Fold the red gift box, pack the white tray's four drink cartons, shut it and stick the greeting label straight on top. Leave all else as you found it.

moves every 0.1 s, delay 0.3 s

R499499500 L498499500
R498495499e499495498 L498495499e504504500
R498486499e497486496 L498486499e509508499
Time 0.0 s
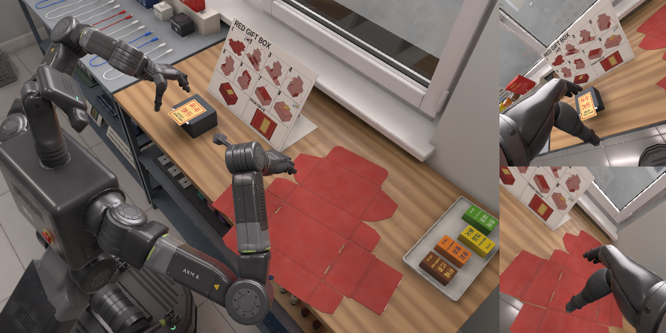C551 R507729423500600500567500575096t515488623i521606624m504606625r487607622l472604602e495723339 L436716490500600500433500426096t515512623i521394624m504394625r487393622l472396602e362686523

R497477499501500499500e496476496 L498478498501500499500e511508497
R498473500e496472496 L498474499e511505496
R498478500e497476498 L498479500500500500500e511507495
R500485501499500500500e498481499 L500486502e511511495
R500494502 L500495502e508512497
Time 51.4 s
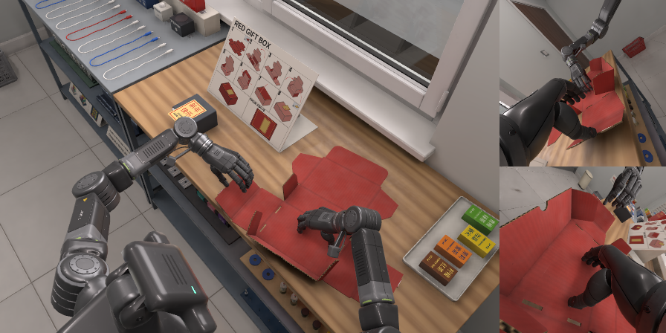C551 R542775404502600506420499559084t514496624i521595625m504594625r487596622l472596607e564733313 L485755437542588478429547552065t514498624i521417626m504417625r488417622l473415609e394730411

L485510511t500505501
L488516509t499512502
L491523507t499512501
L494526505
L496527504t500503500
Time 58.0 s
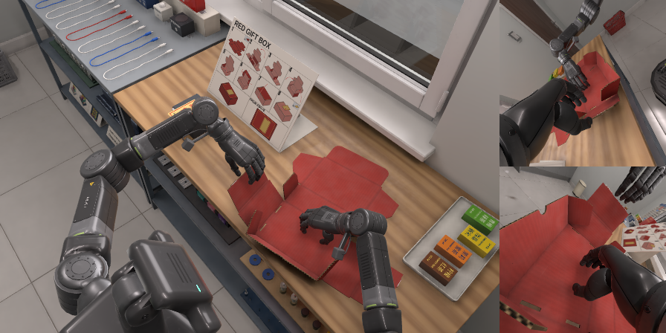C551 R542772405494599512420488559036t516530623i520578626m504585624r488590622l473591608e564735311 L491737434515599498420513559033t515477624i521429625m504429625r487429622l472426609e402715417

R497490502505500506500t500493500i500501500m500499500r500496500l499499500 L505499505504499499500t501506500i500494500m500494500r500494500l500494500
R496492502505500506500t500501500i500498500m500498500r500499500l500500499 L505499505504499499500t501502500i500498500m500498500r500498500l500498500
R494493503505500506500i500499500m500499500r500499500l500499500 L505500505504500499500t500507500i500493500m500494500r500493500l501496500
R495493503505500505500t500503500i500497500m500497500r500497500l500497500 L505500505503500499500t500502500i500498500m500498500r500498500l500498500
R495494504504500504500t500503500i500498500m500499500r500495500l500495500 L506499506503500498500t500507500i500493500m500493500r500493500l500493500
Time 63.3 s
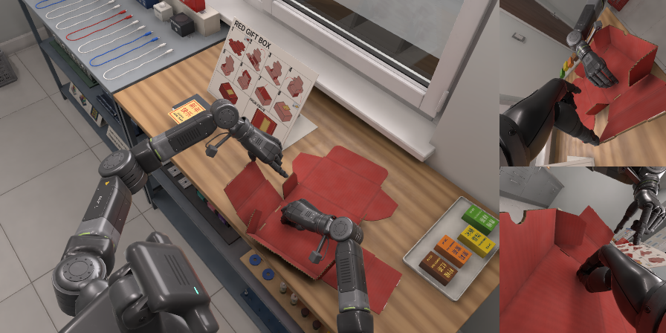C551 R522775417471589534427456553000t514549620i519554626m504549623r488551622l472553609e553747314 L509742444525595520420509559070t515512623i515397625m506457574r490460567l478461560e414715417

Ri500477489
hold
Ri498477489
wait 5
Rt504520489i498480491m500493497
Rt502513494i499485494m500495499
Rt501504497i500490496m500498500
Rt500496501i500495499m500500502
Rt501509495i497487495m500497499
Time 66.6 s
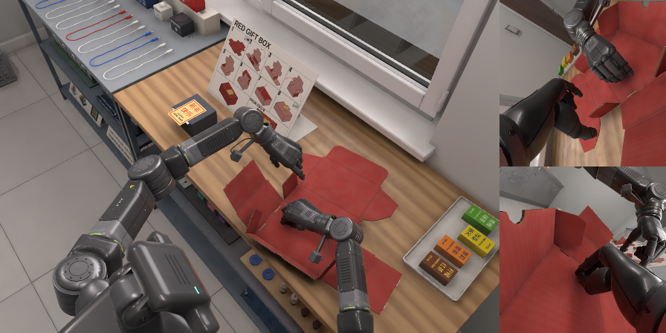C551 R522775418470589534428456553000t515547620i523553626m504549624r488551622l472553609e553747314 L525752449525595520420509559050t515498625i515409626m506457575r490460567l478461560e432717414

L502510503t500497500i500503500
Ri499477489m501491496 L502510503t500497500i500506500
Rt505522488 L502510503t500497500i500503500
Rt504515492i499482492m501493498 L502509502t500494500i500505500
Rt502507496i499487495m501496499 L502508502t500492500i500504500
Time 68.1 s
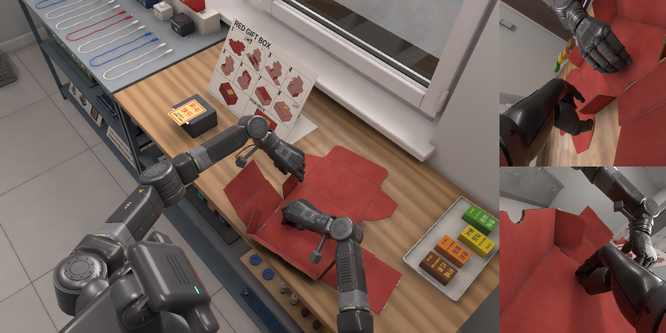C551 R522775418471589534428456553000t514548620i523551626m503549623r488551622l472553609e553747314 L528762452525595520420509559023t515480625i515427626m506457575r490460567l478461560e439720412

Rt505521488 L500499500t499501501i499499501m500500501r500500501
Rt506522488i498478489m502491496 Lt500498499i500503499
Lt500491498i500511497m500500499r500499499l501500499
Rt504518489i499480491m501492497 Lt500498500i500501500m500500501r500499500l501500501
Rt502511493i498485494m500494498 Li499500501
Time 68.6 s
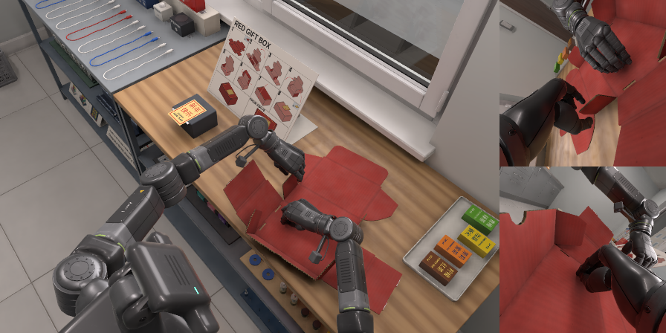C551 R522775417470589534428456553000t514551619i521553626m503550624r488551622l472553609e553747314 L528762452525595520420509560018t515477625i515430626m506457574r490460566l478461559e439720411

Rt501502498i499490497m500497500 L499499499t500501501i500499501m500500501r500500501l500500501
Rt500494501i501495499m500499501 Lt500490498i501511497m500499498r500500498l500500498
Rt499491502i499498499m500500501 Lt500498499i500503499m500499500r500501500l500500499
Lt500500501i500498500l500500501
Lt500504501m500500501r500500501l500500501
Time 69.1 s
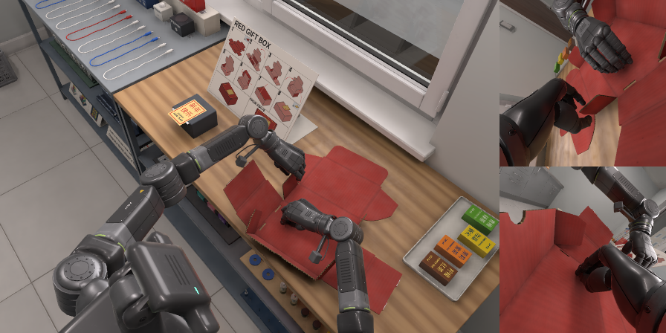C551 R522775417470589534428456553000t515550620i523553626m504550624r488551622l472553609e553747314 L528762452525595520420509560012t515473624i515435625m506457574r490459566l479461560e439720411

Rt501507497i499492497m500498500 Lt501494499i501505499m500500499r500499499
Rt503519491i498485494m500494498 Lt500498500i499499501m500501500r500499500
Rt504525487i497482491m501492497 Lt500494499i500502500
Lt501486496i502511496m500500498r500500498l501500498
Rt503517491i494486493 Lt500498500i500503500m500499500r500501500l501500500
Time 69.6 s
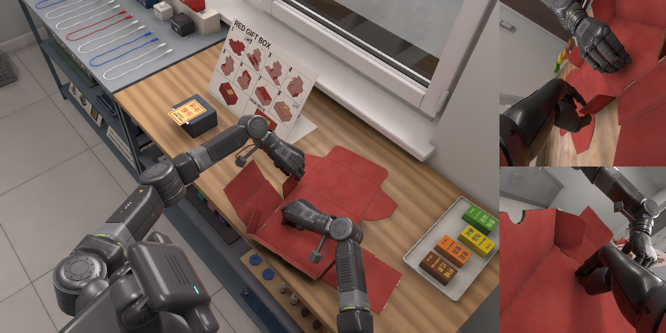C551 R522775418471589534428456553000t514546619i523551626m504549624r488551622l472553609e553747314 L528762452525595520420509560008t515470624i516437624m506456574r490460566l478461560e439720411

Ri498483491 L501500500t501493498i501508498m500500498r500500499l500500499
Lt502485493i503516493m500500497r500500497l500500498
Rt506515491i500482491 L502500499t504471485i506528484r500500497
Rt504512493i499484493m501494497 L503499498t503473487i504526486m500500497r500500497l501499497
Rt503504497i500489495m501496498 L504499496t502475487m500500497r500500497
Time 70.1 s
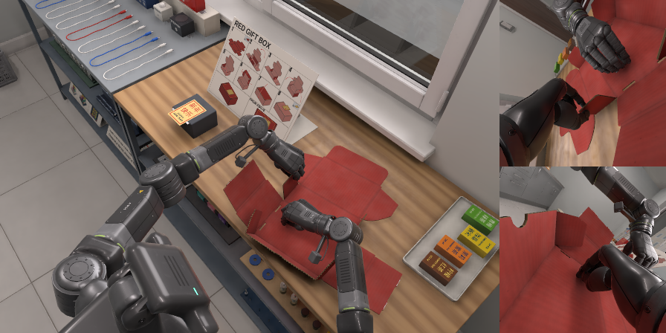C551 R522775417470589533428456553000t512556617i519549625m503548624r488551622l472553609e553747314 L528762452525595520420509560000t516461623i516444624m506456573r490460565l479461559e439720411

Rt502497502i501494497m501498499 L504499497t503474487m500500497l501499498
Rt501488505i501498498m501500500 L504500497i505526485m500500497r500500497l500500498
Rt499485507i498501499m500501501 Lm500500497l500500498
Rt499486506 L499496496
Rt498486506 L493490490m500499497r500499498l500499498e480500507
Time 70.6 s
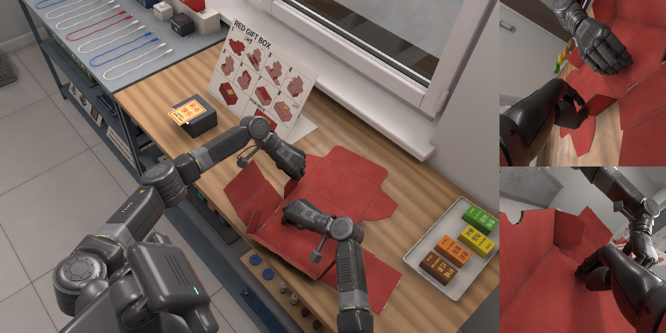C551 R522775418470589534428456553000t515556617i525549625m503548624r488551622l472553609e553747315 L529762451525595519420509560000t516458622i517447623m506456568r490460560l479460555e440720411

Rt498486505i500500501e501501499 L487485483e468501511
Ri501500501 L483484479
Ri501501501 L482487477r499499499l500499499
Rt498486504 L482492475
Rt497486504 L481496474
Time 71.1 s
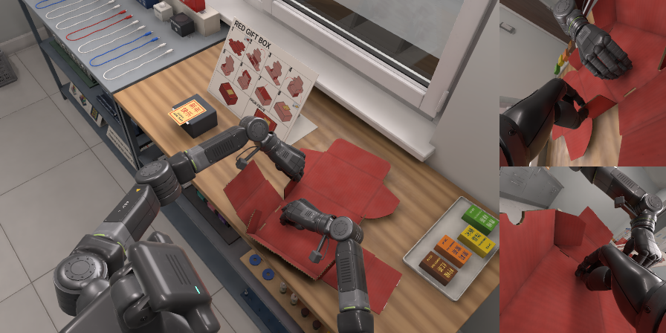C551 R522775417470589534428456553000t514555618i523550625m503549624r488551622l472553609e554747314 L527759447525595520420508560000t515458622i517446623m506455563r491459557l479459552e431721414

Ri501502501 L481499473499500500500t506475487r500498499
L481503474
Rt496486504i502502501 L483507475
Ri502503501 L484511477
Rm500502501 L485515478e479506498
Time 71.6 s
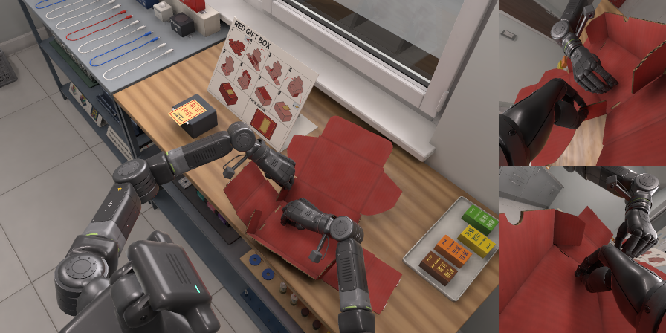C551 R522775418470589534428456553000t514553617i524549625m503548624r488551622l472553609e554747315 L518757436525594521420509559000t514458622i517446623m506455563r490457556l478458551e416724415

L487515482
hold
Rm500502501
Rt495488504
hold
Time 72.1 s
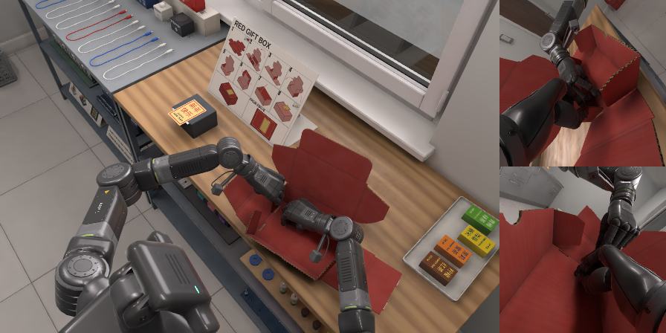C551 R522775418470589533428456553000t514552617i525550625m503548624r488551622l472553609e554747315 L512763427526594521420509559000t514458622i517446623m506455563r490457555l478458551e408726415

R500512496498500498500t495488504i502503501 L499500497
R503500490497500495500t495485504i502506502m500504501r500502500l500503500 L499501497
R506487484496501492500t495480504i502511503m500509501r500507500l500506500 L498503496
R508474481496501491500t495479504i501513502m500510501r500510500l500509500 L498504496
R509465482497502491500t499491503i499507501r500506500l500506500 L497505496
R510468484497501490500t501495502i499506500m500507501r500505500l500506500
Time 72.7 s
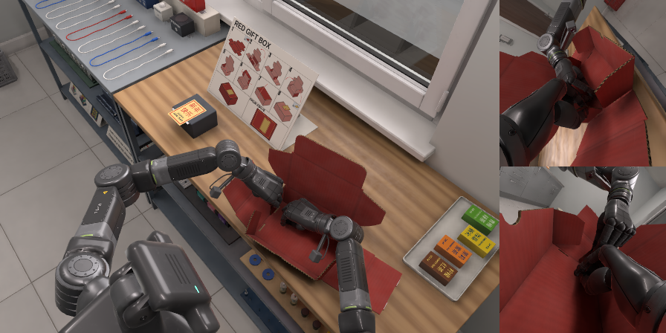C551 R523775416473591531426459554000t513544619i527554627m503551625r488552622l473554609e556746313 L511763426526595520420509559000t515458622i517446623m506455563r490457555l478458551e407726415

R510472486497501490500t502498501i498502499m500505500r500503500l500504500
R510475489498501491500t502497501i498504499m500506500r500505500l500506500
R510477489498501491500t502499501i498500499m500502500r500503500l500503500 L500503499
R510479489498501490500t502496501i498504499m501505500r500505500l500505500e512479497
R511480488499501489500t502498501i498502499m501503500l500503500
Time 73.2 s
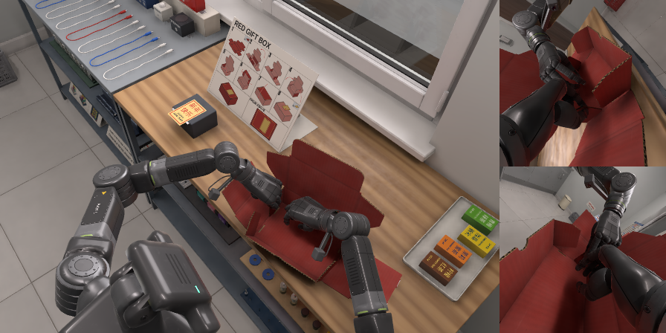C551 R528763409487595528423473557019t511529623i526565628m503562626r488562622l472564609e563738309 L511764425526594520420509559000t515458622i517446623m506455563r490457555l478458551e406727414

R513480485500501488500t501495500i498505499m500506499r500506500l500506500
R514480481501501487500t501498500i499502500m500502500r500502500l500502500
R517479475505501485500t501495500i499505500m500505500r500505500l500505500 Lt507475487
R518481469509501484500t501498500i500503500m500503500r500503500l500503500
R519483466512501484500t501496501i499504500m500505500r500505500l500505500
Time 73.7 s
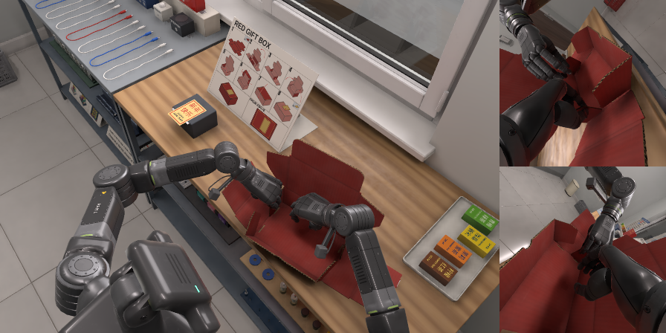C551 R534752403506596526420489559030t514524624i522569626m504569625r488570622l472572609e571728306 L511764425526595520420509559000t515458622i517446623m506455563r490457555l478458551e406727414

R519487466514500485500
R518493472515500485500i499502499
R517501478516500486500
R515509484517500488500
R515515486518501489500
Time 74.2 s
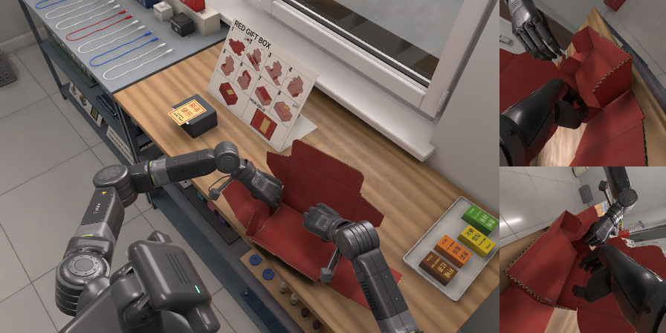C551 R543744391528587540420498560040t515519625i521574626m504574625r487575622l472577609e577726291 L511764425526595520420509559000t515458622i517446623m506455563r490457555l478458551e406727414

R513523488518501491500
R512529491517500492500t500502500i500498501m500498500r500498500l500498500
R508534496511500495500t500505499i500499500m500499500
R505534501505500497500t501510498i500497499m500498499r500497500l500497500
R502532505t500501500i500499500m500499500
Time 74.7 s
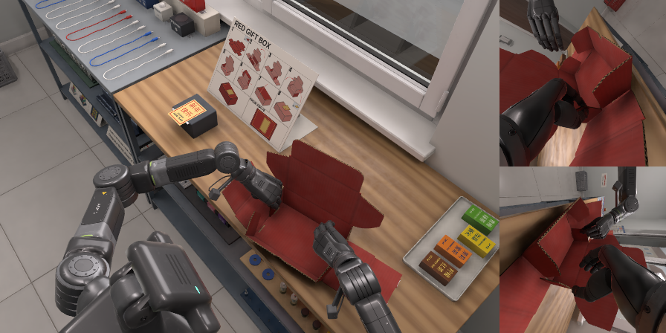C551 R552750383544564563420496560041t515519625i521575625m504575625r487575622l472577609e577733267 L511764425526595520420509559000t515458622i517446623m506455563r490457555l478458551e406727414

R502528507t500505499i500496500m500498500r500496500l500496500
R505520511t499499501i500500501r500497500l500498500
R508512515t500502500i500496500m500495500r500496500l500496500
R510506518i500496500m500495500
R510506518t500507498m500498499r500496500l500496500
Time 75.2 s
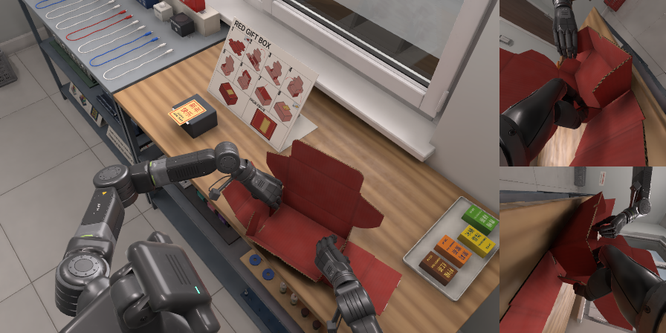C551 R555764385546557568420494560031t515526624i521571625m504572625r488571622l472573609e574740266 L511764425526595520420509559000t515458622i517446623m506455563r490457555l478458551e406727414

R509507517t501518495i500491498m500497499l500497500
R508507515t500502500i501496500m500496500r500495500l500495500
R507506512501500499500t500498502i501497501m500497501
R506505510m500497501
R503504506t500504499i500497499m500499499
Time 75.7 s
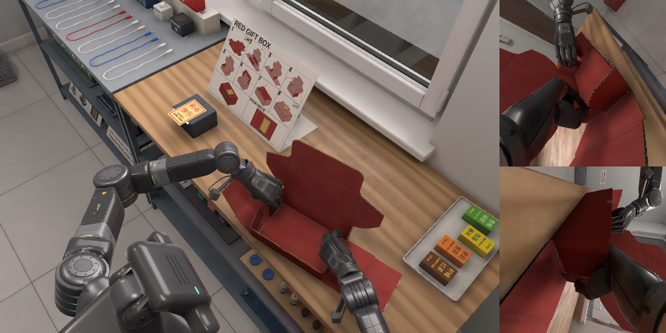C551 R559767393546558567420494560019t515533622i520566625m504568624r488566622l472568609e574739272 L511764425526595520420509559000t515458622i517446623m506455563r490457555l478458551e406727414

Rt501515495i499492497m500496498
R500501500t500499500i499500500m500499500
Rt499493502i500501501m500499501r500497500l500496500
Ri500500502m500497502r500494500l500494500
Rt500496501i500496500m500496500l501494500
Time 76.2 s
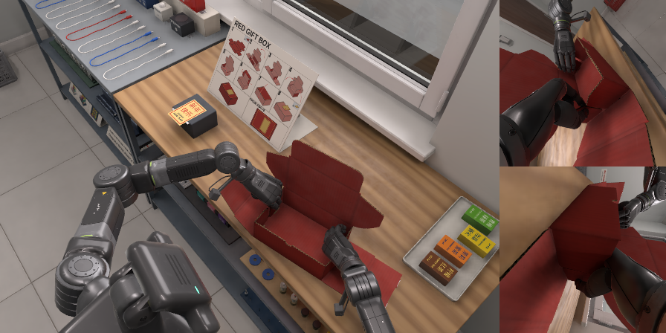C551 R561769397546558567420494559006t516539622i521558624m504562624r488562622l472565609e574739276 L511764425526595520420509559000t515458622i517446623m506455563r490457555l478458551e406727414

Ri500495500m500495500r500494500l501494500
Ri500494500m500494500r500494500l500494500
Ri500495500m500495500r500495500
Ri500495500m500494500 Lt508475487
Rt500506499i500497499m500499499
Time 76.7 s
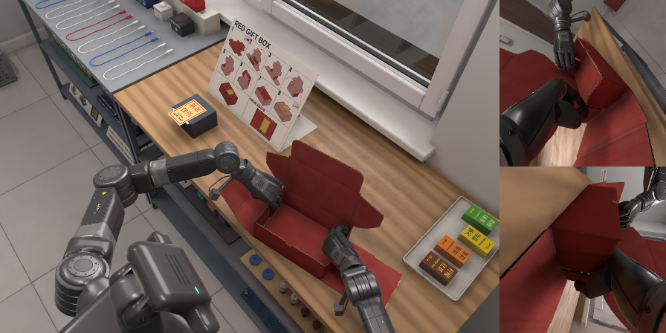C551 R561769397546558567420494559012t515530624i521557625m504558625r488556622l473558610e574739276 L511764425526595520420509559000t515458622i517446623m506455563r490457555l478458551e406727414

Rt501518495i499491496m500496498
Rt503531488i499485493m500493496r500495500l500497500
Rt504533484i499483492m501491496r501494497l501495500
Rt504531485i498483491r501492496l501496499
Rt504532485i496482491m501491496r502492496l502496498
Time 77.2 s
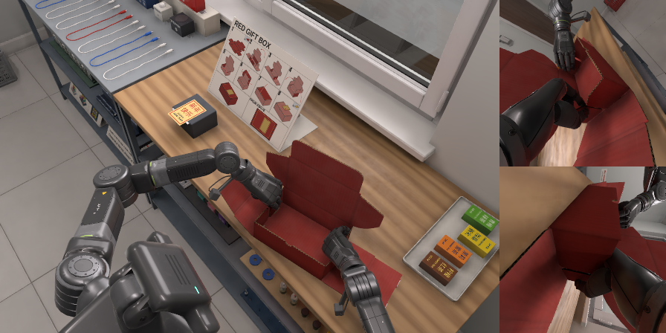C551 R561769397546558567420494559001t515535624i520549625m504552625r487552622l472553610e574739276 L511764425526595520420509559000t516458622i517446623m506455563r490457555l478458551e406727414

Ri498481491r501493497l502496498
Rt504531484l502497499
Ri497481490
hold
hold
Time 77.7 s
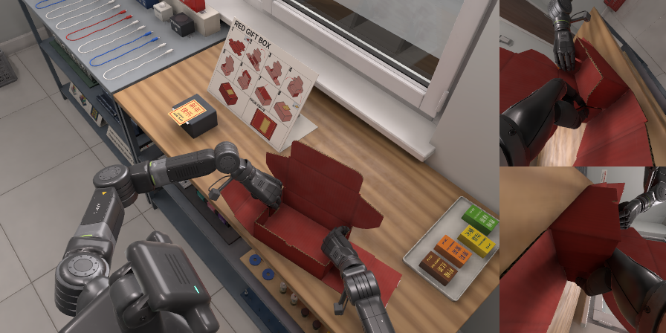C551 R561769397546558568419495559000t516538623i522549625m505550625r487551622l472551610e574739276 L511764425526595520420509560000t516458622i517446623m506455563r490457555l478458551e406727414

hold
Lt504487495i503514494
Lt501500500i500501500
Lt500501500i499499500
Lt500501500i499499500
Lt500502500i499498500
Lt500502500i499498500
Lt500512501i499489500m500501504r500502504l500501503
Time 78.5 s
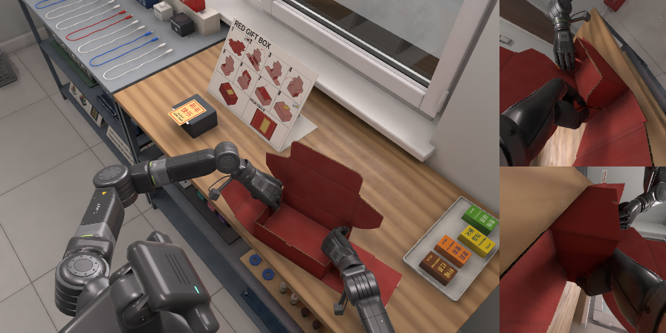C551 R560769397546558568419495559000t516538623i522549625m505550625r487550622l472551610e574739276 L511764425526595520420509559000t516460622i517445624m506455563r490457555l478458551e406727414

Lt500512502i499489501
Lt499510502i499492501m500502505r500502507l501502506
Rt503531485i497480489m500492495r502493497 Lt499505501i499497501m500500506r500500504l500501503
Lr500500504l500500503
Lt500502500i500499500m500499504r500500502l500500502
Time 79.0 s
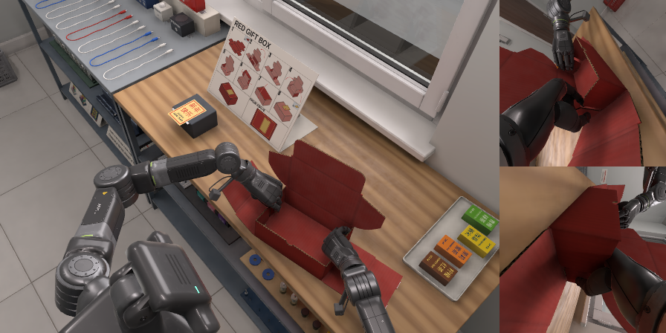C551 R561769397546558567420495559000t516538623i522549625m505550625r487550622l472551610e574739276 L511765425525595520420509560011t516471624i516434625m507456566r490459559l478459554e407727414

L499492499r500500502
L498479498500499500500m500500502r500500502
L496467497t500502500i500498500l501500501
L494462497500499500500r500501501
L492462499498499499500t500504500i500496500
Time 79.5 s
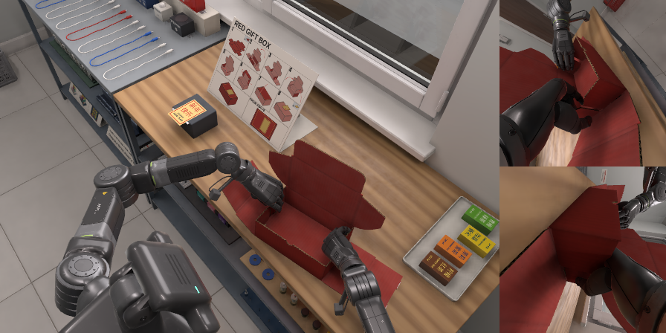C551 R561769397546558568420495559000t516537623i521549625m505550624r488549622l472551610e574739276 L511763425525595520420509560016t515475624i515431625m507456573r490459564l478460558e406726415

L489463502495500498500l500501501
L487469504491500498500t500505500i500496500
L486474505490501498500
L486480506489501497500t500505500i500496500
L486483507489502497500e494497500
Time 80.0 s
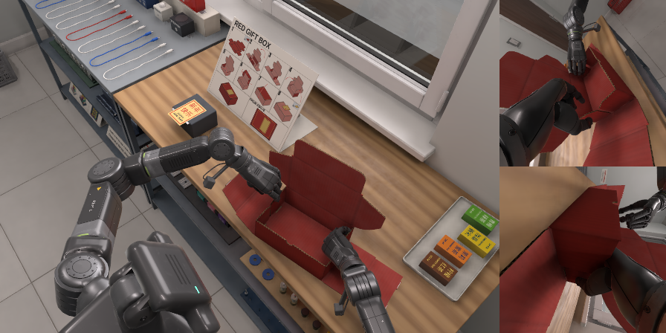C551 R561769397546558568420495559000t516537623i521549625m505550624r488549622l472550610e574739276 L507746425527595516420513558022t515479624i515427625m507456574r490460566l479461559e404720416

L483487510489502496500t500505500i499495500e490499499
Rl503497499 L476491514491502496500
L470496518492501495500t500504500i500496500
L467497520493501495500t500504500i500497500
L467497520493501495500t500504500i500496500
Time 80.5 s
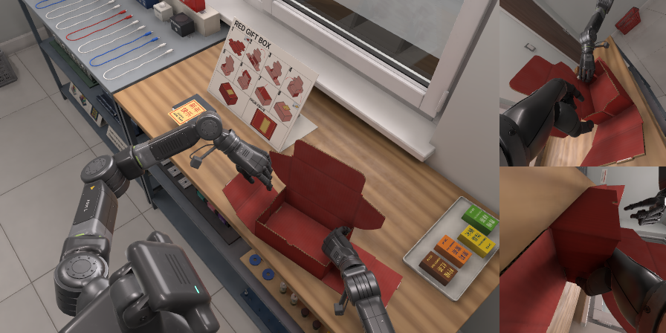C551 R561769397546558567420495559000t516537623i521549625m505550624r488549622l472550610e574739276 L501738427531595500422525557030t515484624i515422625m507456574r490460566l479461560e401719416

L467497519493501495500t500504500i500496500
L468498519493501495500t500504500i500496500
L468497519493501495500t500504500i500496500e488500497
L474498515494501496500e491498498
L485498508
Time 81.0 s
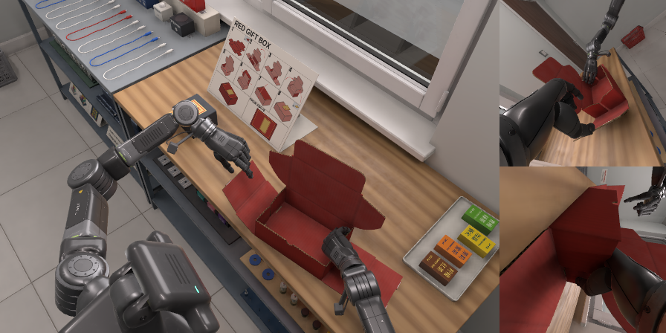C551 R561769397546558567420495559000t516537623i521549625m505550624r488549622l473550610e574739276 L486737436539591488425539554039t515490624i515416625m507456574r490460566l479461560e392721414

hold
L501499498500500500500
hold
hold
hold
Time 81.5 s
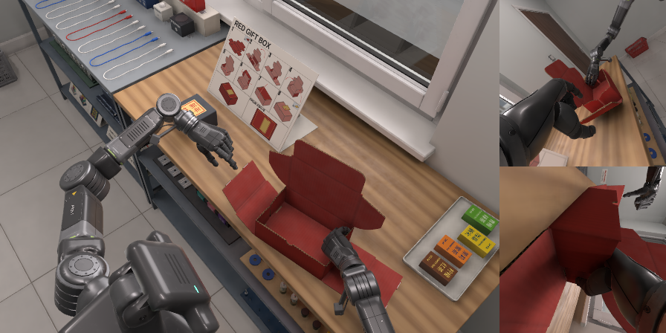C551 R561769397546558567420495559000t516537623i521549625m505550624r488549622l473550610e574739276 L476736442544588481428547552045t515494624i515412625m507456574r490460566l479461560e388721413

hold
hold
L501499498
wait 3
Ri497479489m500493496l501498499
Lt500502500i501497500m499500504r500500501
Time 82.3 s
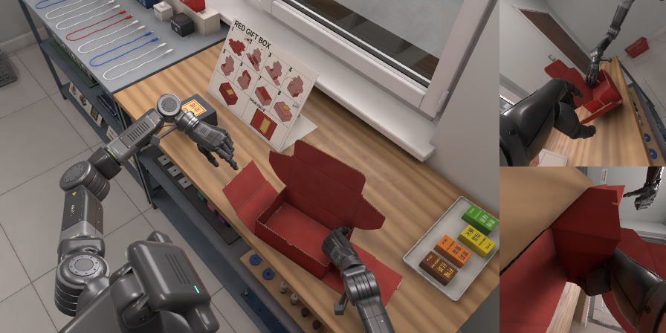C551 R561769397546558567420495559000t516537623i521549625m505550624r488549622l473550610e574739276 L477736441544588481428547551045t515494624i515412625m507456574r490460566l479461560e388721413

Lt500508501i503491501m499497521r500501514l501501504
Lt500514500i505487500m498477542r498489539l501499526
Lt501515498i505489499m498445544r497459553l497476546
Li504491498m499448528r496433538l492441538
Li502495499m500463509r499450516l492439515
Lm500483500r501475501l497464498
Lr501491498l500487495
